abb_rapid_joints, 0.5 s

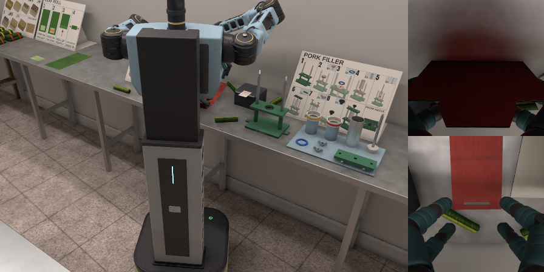R joints 108 27 -124 94 102 -64 -2, 500 -126 889, 6 -3 -100, 47 88 0, 55, tips 19 -36 131, 19 36 131, -19 36 131, -19 -35 131. L joints 89 4 -130 115 27 -63 23, 369 -57 792, 53 -28 -80, 47 88 0, 39, tips 19 28 112, 19 -28 112, -19 -28 112, -19 28 112. Torso joints 686. Base. Camera -1206 -218 1639, 83 8 -55, 10 -100 0
T_ROB_R: MoveAbsJ [107.7,26.8,-124.4,93.6,101.6,-63.7,-2.0], vmax, fine, tool0;
T_ROB_R: g_MoveTo 54.9;
T_ROB_R: Set_thumb [18.5,-35.6,130.8];
T_ROB_R: Set_index [18.6,35.6,131.1];
T_ROB_R: Set_middle [-18.6,35.9,131.2];
T_ROB_R: Set_ring [-18.6,-35.0,130.8];
T_ROB_L: MoveAbsJ [88.8,3.8,-129.8,115.3,27.0,-63.2,23.1], vmax, fine, tool0;
T_ROB_L: g_MoveTo 39.3;
T_ROB_L: Set_thumb [18.6,27.7,111.9];
T_ROB_L: Set_index [18.6,-27.8,112.0];
T_ROB_L: Set_middle [-18.6,-27.9,112.3];
T_ROB_L: Set_ring [-18.6,27.8,112.1];
Set_torso [686.3];
Set_base [0.0,0.0,0.0];

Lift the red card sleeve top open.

T_ROB_R: MoveAbsJ [97.3,24.9,-122.1,79.9,106.8,-63.7,-14.0], vmax, fine, tool0;
T_ROB_R: g_MoveTo 54.7;
T_ROB_R: Set_thumb [18.6,-35.4,130.8];
T_ROB_R: Set_middle [-18.6,35.4,131.1];
T_ROB_R: Set_ring [-18.6,-35.1,130.8];
T_ROB_L: MoveAbsJ [88.3,3.6,-130.2,114.9,26.2,-63.2,23.4], vmax, fine, tool0;
T_ROB_L: g_MoveTo 40.5;
T_ROB_L: Set_thumb [18.6,28.6,112.9];
T_ROB_L: Set_index [18.6,-28.2,112.3];
T_ROB_L: Set_ring [-18.6,27.7,112.1];
Set_base [-0.1,0.1,0.0];
